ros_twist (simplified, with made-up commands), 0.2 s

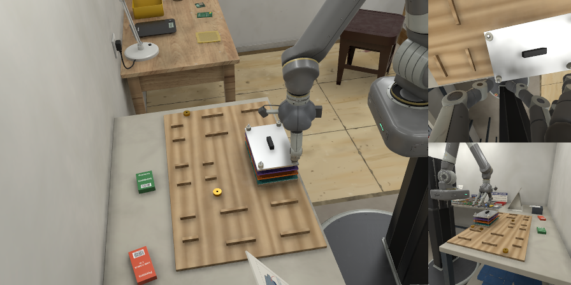R 401 91 133, 0 0 -100, -9 -100 0, 24, tips 0 -25 176, 30 124 157, 0 23 178, -30 123 158. Base. Camera 560 1025 966, 6 -76 -65, -100 -2 -7

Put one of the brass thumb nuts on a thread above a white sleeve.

twist: {linear: {x: -0.003, y: 0.003, z: 0.040}, angular: {x: 0.00, y: 0.00, z: 0.00}}
gripper: {position: 0.025}
thumb: {thumb_x: 0.000, thumb_y: 0.000, thumb_z: 0.000}
index: {index_x: 0.000, index_y: 0.000, index_z: 0.000}
middle: {middle_x: 0.000, middle_y: 0.000, middle_z: 0.000}
ring: {ring_x: 0.000, ring_y: 0.000, ring_z: 0.000}
cmd_vel: {linear: {x: 0.000, y: 0.000}, angular: {z: 0.00}}
